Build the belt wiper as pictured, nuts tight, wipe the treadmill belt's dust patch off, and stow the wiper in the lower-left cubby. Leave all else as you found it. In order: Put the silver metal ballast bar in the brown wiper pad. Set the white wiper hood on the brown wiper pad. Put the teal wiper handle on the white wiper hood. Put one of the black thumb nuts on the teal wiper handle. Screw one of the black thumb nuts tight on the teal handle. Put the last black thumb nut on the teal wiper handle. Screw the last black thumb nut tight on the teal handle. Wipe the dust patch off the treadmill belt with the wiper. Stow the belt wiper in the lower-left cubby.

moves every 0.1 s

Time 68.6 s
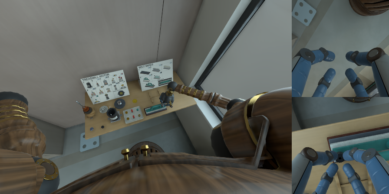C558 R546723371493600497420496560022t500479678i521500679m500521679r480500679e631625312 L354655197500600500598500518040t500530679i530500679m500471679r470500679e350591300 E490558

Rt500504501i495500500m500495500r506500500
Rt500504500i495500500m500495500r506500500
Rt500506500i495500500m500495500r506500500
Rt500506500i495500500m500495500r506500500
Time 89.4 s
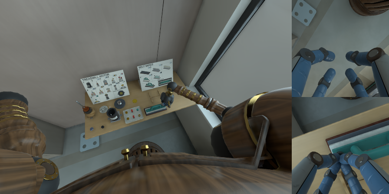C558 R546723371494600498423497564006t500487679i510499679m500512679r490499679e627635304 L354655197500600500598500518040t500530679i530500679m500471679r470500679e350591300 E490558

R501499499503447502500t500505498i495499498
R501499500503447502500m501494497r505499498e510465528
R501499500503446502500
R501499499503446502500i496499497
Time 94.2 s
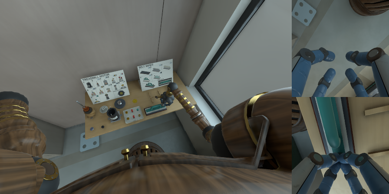C558 R546725372493600499569506572004t500486680i510498679m502510679r491499678e603660283 L354655198500600500598500518040t500530679i530500679m500471679r470500679e350592301 E490558

R500508498495553499500e454524482
R500508498496553498500e452521483
R500505498496545499500m498495498e458516486
R500498498498525500500i495502498m498496498r504501498e477507494
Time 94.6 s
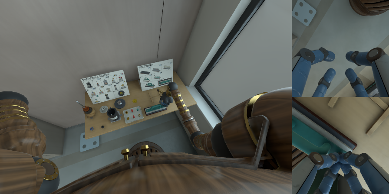C558 R547725372493600498599507515004t500486680i510498679m502510679r491499679e585669276 L354655198500600500598500518040t500530679i530500679m500471679r470500679e351591301 E490558

R500493498500499500500
R501494498502472500500t500506497
R502497498503454501500i495500497e542483517
R502499499503448501500m498494496r505500497
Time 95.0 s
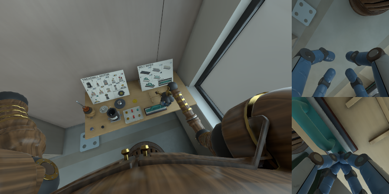C558 R546723371494600498584506554006t500486680i510499679m501512680r490499679e593666278 L354655198500600500598500518040t500530679i530500679m500471679r470500679e350591300 E490558

R502500499503447502500
R501500499503447502500m498494497e541474523
R501499500503447502500t500505497
R501499500503447502500r504499498
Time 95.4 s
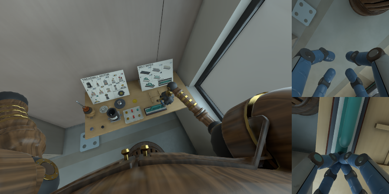C558 R546723371494600498518503598006t500486680i510499679m500512680r490499679e611654288 L354655198500600500598500518040t500530679i530500679m500471679r470500679e350591300 E490558

R501499499503447502500m499494497
R501499499503447502500i496500498e529468526
R501499500503447503500
R501499500503447503500
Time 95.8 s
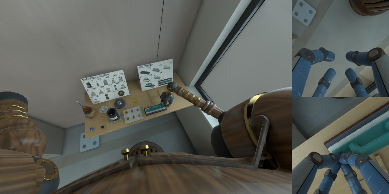C558 R546724371494600498441498580006t500486680i510499679m500512680r490499679e623641299 L354655197500600500598500518040t500530679i530500679m500471679r470500679e350591300 E490558

R501499499503448502500m499495497
R501499499503448502500
R501499500504447502500t500505497i496501497e512466528
R501499500504447502500
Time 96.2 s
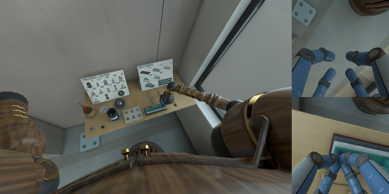C558 R546724371494600498401494512006t500486680i510499679m500512679r490499679e630627310 L354655197500600500598500518040t500530679i530500679m500471679r470500679e350591300 E490558

R501499499503448501500
R500499499503448501500
R500499499503447502500i496501498
R501499499503447502500
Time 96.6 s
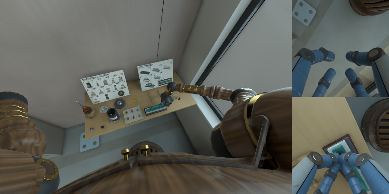C558 R546723371494600498423494436006t500486680i510499678m500512679r490499679e632613321 L354655197500600500598500518040t500530679i530500679m500471679r470500679e350591300 E490558

R501499499504448502500
R501499499504448502500
R501499499503447501500
R500499499503447501500t500504497e490471525
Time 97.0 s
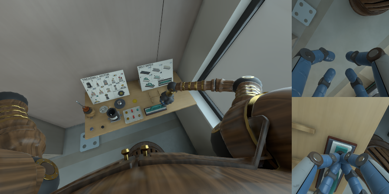C558 R546723371494600498494497400006t500486680i510499678m500512679r490499679e630600331 L354655197500600500598500518040t500530679i530500679m500471679r470500679e350591300 E490558

R500500499503448502500i496500498
R501500500503448502500
R501499499504448501500
R501499499504449501500t500505498
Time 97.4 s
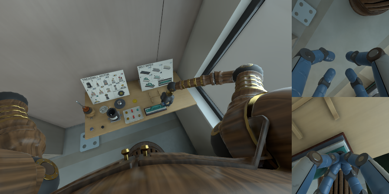C558 R546724371494600498567503426007t500485679i510499678m500512679r490499679e626589340 L354655197500600500598500518040t500530679i530500679m500471679r470500679e350591299 E490558

R501499499503456501500
R501499499501475501500
hold
hold
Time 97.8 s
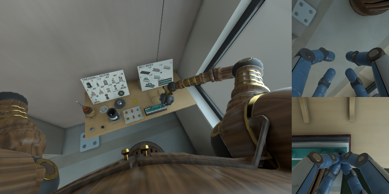C558 R546723371493600498587505451007t500486680i510499678m500512679r490499679e623583344 L354655197500600500598500518040t500530679i530500679m500471679r470500679e350591299 E490558

R501508499i497501498
R500515499500504500500
R500511499499522500500
R500508499497541499500r503500498e507524487
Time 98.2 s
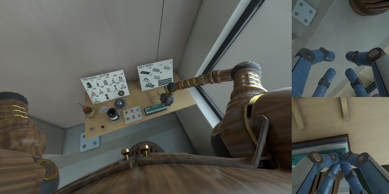C558 R546726372494600498573503432005t500486680i510498678m501510678r491499678e624587343 L354655198500600500598500518040t500530679i530500679m500471679r470500679e350592300 E490558

R500508499496550499500i497501499m498497499e509528483
R500508499497552500500m498498499e510530480
R500508499497552500500m498497499
R500508498497552499500i497501499r504500498
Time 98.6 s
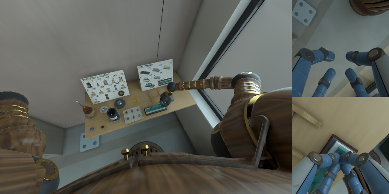C558 R546726372494600497505498400005t500486680i509498677m501511678r490499678e628597335 L354655198500600500598500518040t500530679i530500679m500471679r470500679e350592300 E490558

R500508498497552499500i496501499m499496499
R500508499497552499500t500506498m499495499
R500508499497553500500m499495498r505501498
R500508499497554500500
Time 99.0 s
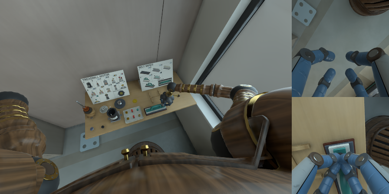C558 R546726372493600498432494427005t500487680i509499678m501511679r491499678e631610325 L354655198500600500598500518040t500530679i530500679m500471679r470500679e350592301 E490558

R500508499496555499500i495501498
R501508499496555499500m499494497
R501508498497555499500t500506497m499493497r505500498
R501508498497555499500e490535474
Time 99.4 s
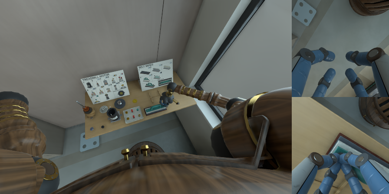C558 R546726372493600498400493501005t500487680i510499678m501512679r491500678e630624313 L354655198500600500598500518040t500530679i530500679m500471679r470500679e350592301 E490558

R501508498496554499500
R501508498496554499500
R501508498496555499500
R501508498496555499500
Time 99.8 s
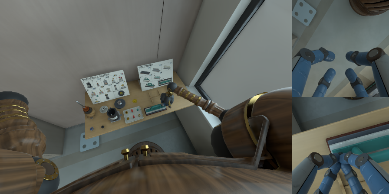C558 R546726372493600499433496574005t500487680i510499679m501511679r491500678e625638301 L354655198500600500598500518040t500530679i530500679m500471679r470500679e350591301 E490558

R501508498495555499500
R501508498495555499500e472532475
R501508498496555498500
R501508498496555498500
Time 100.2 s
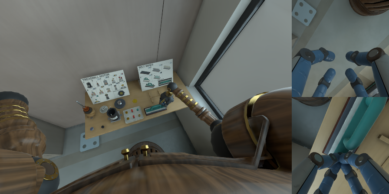C558 R546726372493600499510502600005t500486680i510498679m501511679r491499678e614652290 L354655198500600500598500518040t500530679i530500679m500471679r470500679e350592301 E490558

R501508498495555499500
R501508498495554499500
R501508498496554499500e457524480
R501508497496555499500e455521481
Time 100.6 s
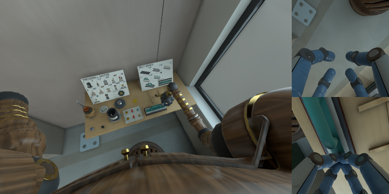C558 R546726372493600499579506560004t500486680i510498679m502510678r491499678e597664280 L354655198500600500598500518040t500530679i530500679m500471679r470500679e351592301 E490558

R501503497496541499500e465515488
R500496497498518499500
R501493498500493500500
R502495499502471501500
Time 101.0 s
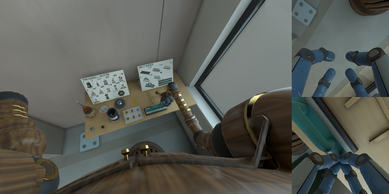C558 R546724371493600498587507549006t500486680i510499679m501512680r491500679e589667276 L354655198500600500598500518040t500530679i530500679m500471679r470500679e351591300 E490558

R503498499503459501500e536482517
R502499499503456501500
R502499500502456501500
R501500500502456502500
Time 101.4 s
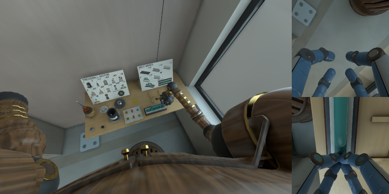C558 R546724371494600498537504593006t500487680i510499679m501512680r491500679e604659284 L354655198500600500598500518040t500530679i530500679m500471679r470500679e350592300 E490558

R501500500502468502500e524483515
R502499499501486501500
hold
Rt500506497m500493497r505500497
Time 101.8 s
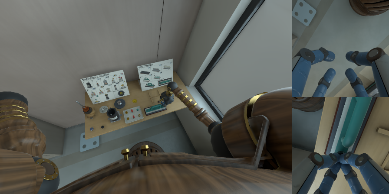C558 R546724371494600498517503599006t500487680i510499679m501512680r491500679e611655287 L354655197500600500598500518040t500530679i530500679m500471679r470500679e350591300 E490558

hold
R500501499501501498500t500503497i497500498m500496497r502500498
R499502499502501494500t500495499i507500500m499505499r493500500
R499501499502500494500t500491498i517500501m499516501r484499500
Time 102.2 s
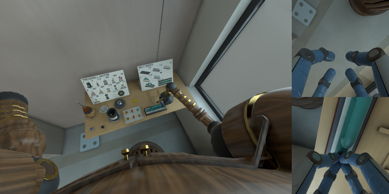C558 R546724371499600499517501598010t500484679i512499678m501514679r488499678e610655288 L354655198500600500598500518040t500530679i530500679m500471679r470500679e350591300 E490558

Rt500487500i518500501m500517500r482500500
Rt500490500m500512500
Ri506501500
R501503499i501501500r498501501
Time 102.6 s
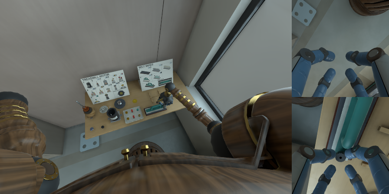C558 R546724371500600500517500598036t500472679i528499679m500528679r472499678e610655289 L354655198500600500598500518040t500530679i530500679m500471679r470500679e350591300 E490558

R501507499
R501510499
R501511499
R501508499
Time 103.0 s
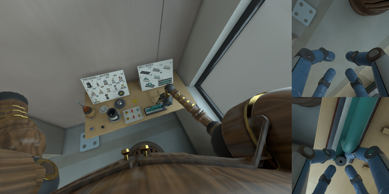C558 R546729371500600500517500598036t500472679i528500679m500528679r472500679e609655288 L354655198500600500598500518040t500530679i530500679m500471679r470500679e350591300 E490558

hold
hold
R501500499i499500500m500499500r501500500
R500500499t500505500i494500500m500495500r506500500
hold
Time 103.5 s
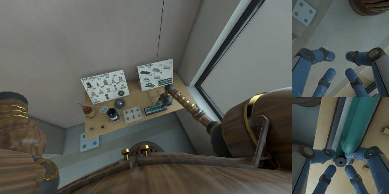C558 R546729371500600500517500598034t500473679i526500679m500527679r473500679e609655288 L354655198500600500598500518040t500530679i530500679m500471679r470500679e350591300 E490558

Rt500505500i494500500m500495500r506500500
Rt500505500i494500500m500494500r506500500
Rt500505500i497500500m500494500r506500500
R501500499t500501500i497500499m500498499r503500499
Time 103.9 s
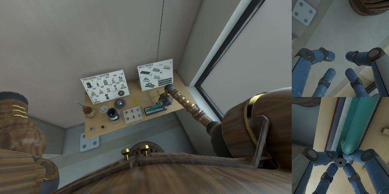C558 R546729371500600500517500598024t500479680i522500680m500522680r479500680e609655288 L354655198500600500598500518040t500530679i530500679m500471679r470500679e350591300 E490558

R501503499t500507495i486500492m500488493r513500492
R501505499500501500500t500515491i476500485m499477486r523500485
R501505499500507500500t500519488i469500480m499471481r530500480
R501503499500513500500i471501481m499472482
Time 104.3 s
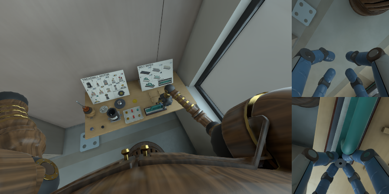C558 R546730371500600500522500598020t500480678i520499679m500520678r480500678e608656287 L354655198500600500598500518040t500530679i530500679m500471679r470500679e350592300 E490558

R501503499500516500500m500473483r528500482
R501503499500516500500t500517490i472500482
R501502499500516500500e490507494
R501503499500516500500
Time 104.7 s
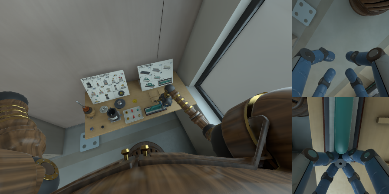C558 R546730371500600500544500590020t500481678i519500678m500520678r480500678e603660284 L354655198500600500598500518040t500530679i530500679m500471679r470500679e350592300 E490558

R501503499500516500500
R501502499500517500500
R501502499500517500500
R501503499500515500500
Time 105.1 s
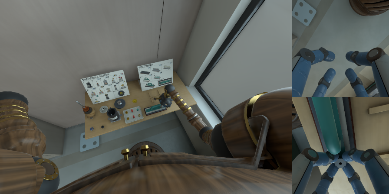C558 R546730371500600500564500577020t500481678i520500678m500520678r480500678e598663281 L354655198500600500598500518040t500530679i530500679m500471679r470500679e350591300 E490558

R501503499500510500500
hold
hold
Rt500513493i478500488m500479489r522500488
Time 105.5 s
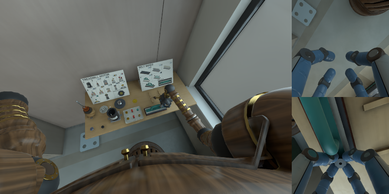C558 R546730371500600500570500571020t500481678i520500678m500520678r480500678e596664280 L354655198500600500598500518040t500530679i530500679m500471679r470500679e350591300 E490558

Rt500505498i492500497m500493497r508500497
Rt500499500i501500500m500501500r499500500
Rt500499500
R501503499t500498499i501500499m500501499r499500499
Rt500498499i502500499m500502499r498500499
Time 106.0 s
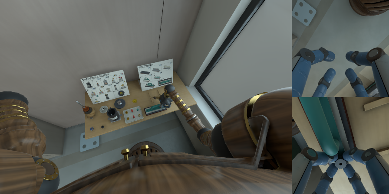C558 R546730371500600500571500571024t500479678i522500679m500522679r479500679e596664280 L354655198500600500598500518040t500530679i530500679m500471679r470500679e350591300 E490558

Rt500496500i504500500m500504500r496500500
Rt500496500i504500500m500504500r496500500
Rt500496500i502500500m500502500
Rt500497500r499500500
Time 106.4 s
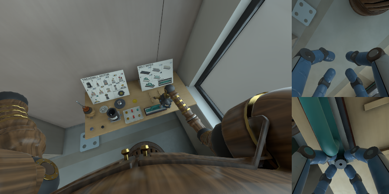C558 R546730371500600500571500571032t500475677i525500678m500526678r475500678e595664279 L354655198500600500598500518040t500530679i530500679m500471679r470500679e350591300 E490558

R501499499500499500500
R501498499500492500500t500499501
R501497499500485500500t500500501
R501497499500483500500t500501500i501500500r499500500
